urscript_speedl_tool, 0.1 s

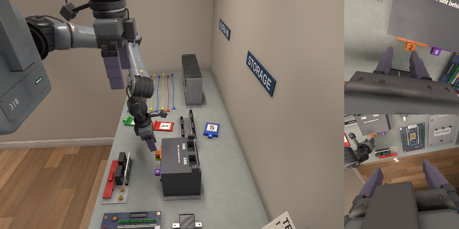R -126 209 467, 0 100 0, 2 0 -100, 94. L -112 658 707, 20 98 1, 9 -1 -100, 40. Base. Camera 806, -2 58 82, 100 4 0

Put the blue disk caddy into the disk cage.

speedl(in_tool([0.000, 0.000, 0.000, 0.00, 0.00, 0.00]), a=5) # right
rq_move(0) # right
speedl(in_tool([0.025, -0.253, -0.016, 0.16, -0.09, -0.85]), a=5) # left
rq_move(147) # left
set_base([0.000, 0.000, 0.00])
